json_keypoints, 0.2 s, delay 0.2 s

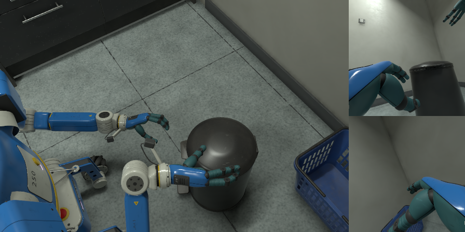R 595 -236 620, 93 23 -30, 31 -92 26, 96, tips 15 -12 123, 21 106 124, 4 106 125. L 542 89 299, 52 -70 -49, -74 -7 -67, 59, tips 15 -10 124, 21 -84 125, 4 -84 125. Camera 361 -562 1447, 19 51 -84, 90 -44 -6
{"right": {"points": [483.9, -263.3, 656.3, 577.1, -182.9, 605.3, 612.9, -289.2, 635.0], "thumb": [15.0, -12.0, 123.1], "index": [21.2, 105.6, 124.3], "middle": [4.0, 106.3, 125.3]}, "left": {"points": [480.3, 172.6, 358.7, 513.0, 85.9, 272.8, 571.6, 91.6, 325.9], "thumb": [15.4, -9.7, 124.3], "index": [20.9, -84.1, 125.5], "middle": [4.2, -83.9, 125.3]}}

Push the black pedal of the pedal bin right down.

{"right": {"points": [497.4, -232.5, 647.5, 577.5, -161.1, 568.5, 626.9, -251.2, 622.4]}, "left": {"points": [486.7, 135.2, 298.9, 514.4, 66.5, 199.0, 560.1, 51.5, 243.3], "thumb": [15.4, -16.4, 124.3], "index": [20.9, -75.9, 125.5], "middle": [4.3, -75.8, 125.3]}}
